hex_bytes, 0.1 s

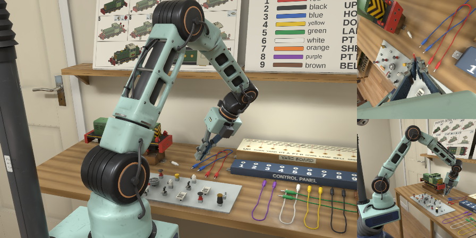R 50 493 1126, -47 84 28, 85 34 40, 3. Base. Camera 1376, -2 31 95, 100 5 0

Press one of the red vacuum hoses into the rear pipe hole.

88280F83C85D887752FFF800800800
